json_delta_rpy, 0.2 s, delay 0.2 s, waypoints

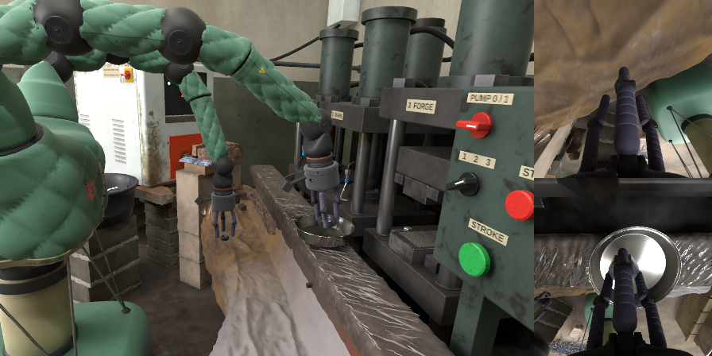R 755 -132 216, 21 1 -98, 52 -85 10, 41. L 522 227 30, 3 0 -100, 5 -100 0, 50. Camera 432 -886 529, 20 95 -26, 98 -20 4

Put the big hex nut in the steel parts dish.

{"right": {"position": {"x": 1.5, "y": -0.3, "z": -12.5}, "rotation": {"roll": -0.6, "pitch": 0.1, "yaw": 0.5}, "grip": 0.29}, "left": {"position": {"x": 0.4, "y": 0.0, "z": -14.8}, "rotation": {"roll": 0.0, "pitch": -0.1, "yaw": 0.0}}}
